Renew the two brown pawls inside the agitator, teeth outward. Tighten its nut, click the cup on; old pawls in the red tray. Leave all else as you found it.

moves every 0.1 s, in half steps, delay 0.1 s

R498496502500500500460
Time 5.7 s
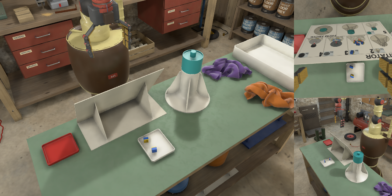C543 R462608433500600499586501552132e431504527

R506492506500500500460
R521484513502498500460
R543478524502494500500
R566476537500492500500
R584480548500490500460
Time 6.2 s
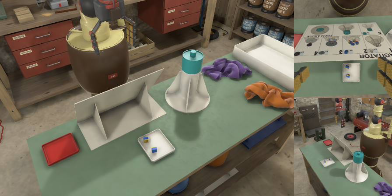C543 R469605436500600500584500554125e432503529

R595486554500486498460
R597494554500484498460
R596500552502484498460
R596506552502482498460
R596510552502480498463
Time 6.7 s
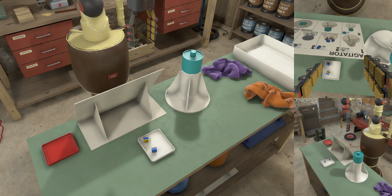C543 R496604450499600500576501565080e437503532

R594514552500480498500
R594516552500482498500
R592518552502482496500
R592522552502482496500
R592524550502482498500
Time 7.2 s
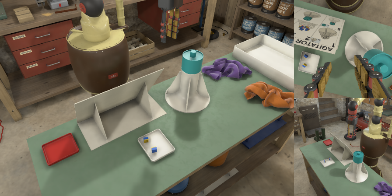C543 R525609465499600500562501578048e450506531

R592528550502484498500
R584528546500486498500
R572528541500488498500
R558524531
R541520522502496496500
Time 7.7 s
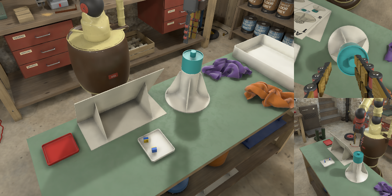C543 R546617476499600500553501585048e462510530

R527516515502496496500
R514510509
R506504506
hold
hold
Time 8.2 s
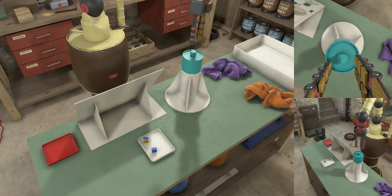C543 R552620479500600500551500586048e467513529

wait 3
R494494502
hold
hold
R496496500
hold
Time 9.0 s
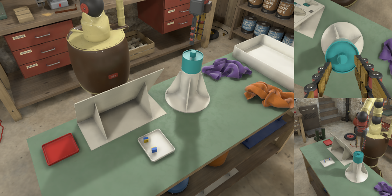C543 R552620479500600500551499586048e467513529

R496498500
R498510500498498500500
R500526498
R500546498
R500556498
R498550498
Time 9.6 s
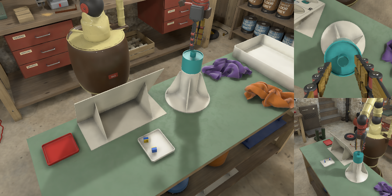C543 R552630478500600500550500586048e470516527

R498536500
R496522502
R496514502
hold
hold
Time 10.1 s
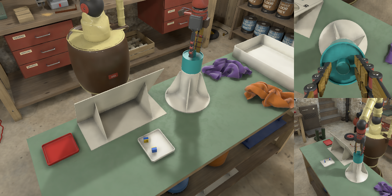C543 R553637478500600500550500586048e472517526

R496498500500500500460
R496498500500500500460
R496496502500500500460
hold
R498496500498500500460
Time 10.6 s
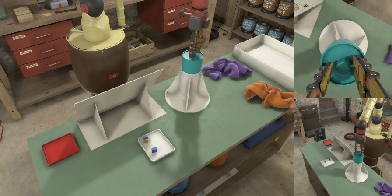C543 R552637478500600500550500586035e472518526

R498496500498500500465
hold
hold
hold
hold
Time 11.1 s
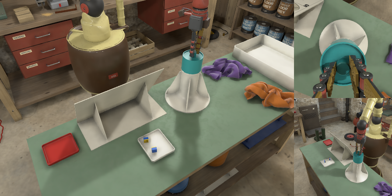C543 R553637478500600499550501586026e472518526

hold
R496494500
R496490500
R496488502
R498490502
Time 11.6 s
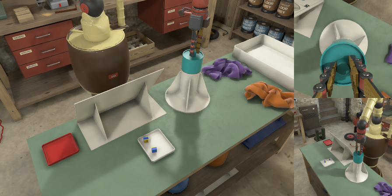C543 R552636478500600499550501586026e472517527

R498490500
hold
hold
hold
R496486502
R496474502502500498500
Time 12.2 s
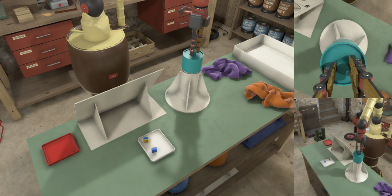C543 R553635478500600499550501586026e472517527

R496456502
R496442500
R498430498
R502430494
R511444479500502500500
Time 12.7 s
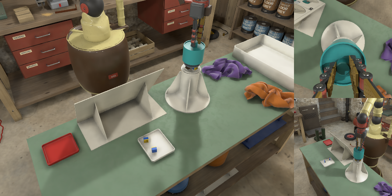C543 R553622478501600500550500586026e468514529

R522464459
R535492436500504502500
R544516420
R546538418500504500500
R544548422498504498500
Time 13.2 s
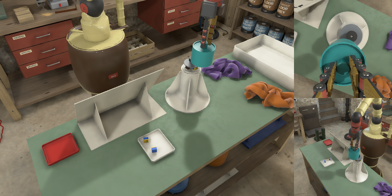C543 R562619462499600500553500585026e476520521

R539560430498504496500
R533566436498504496500
R529576443498506498500
R530582449498506498500
R526590455498504498500
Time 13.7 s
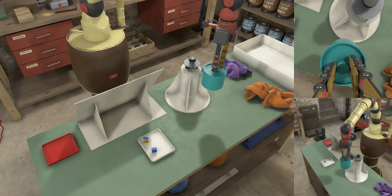C543 R572638444499600501557500582026e489537506

R520592461498504498500
R515596469498504498500
R511598475498504498500
R507598484498504498500
R506594490498504498500
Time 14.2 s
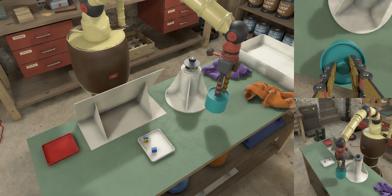C543 R578664435499600500560500580026e499557497

R502580496
R498564500
R496546502
R496534502
R498520502
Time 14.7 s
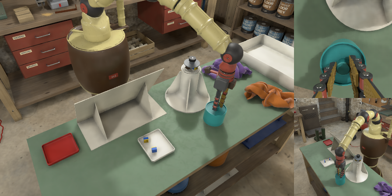C543 R579683433500600500561500579026e503568493

R498512502500502500522
R498504502
hold
hold
R496496500
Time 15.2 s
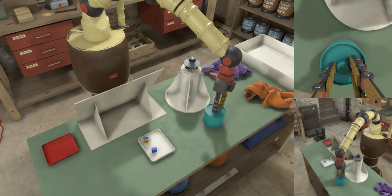C543 R579687434500600499562501579032e503571493

hold
hold
hold
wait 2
R498480502
R496462502500502498500
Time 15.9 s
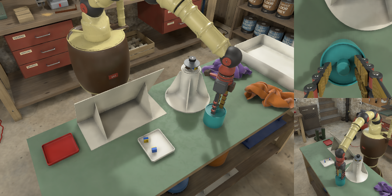C543 R579687433500600500562501579048e503571493

R496434504500516498500
R490420508500534500500
R491414512500550500500
R487420521500562500500
R483428525500566502500
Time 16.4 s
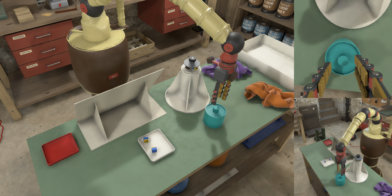C543 R578670435501600499578500563048e500560496

R481436529500564502500
R479444531502564500500
R477448531502566500500
R475452533500566500500
R476456535500564500500
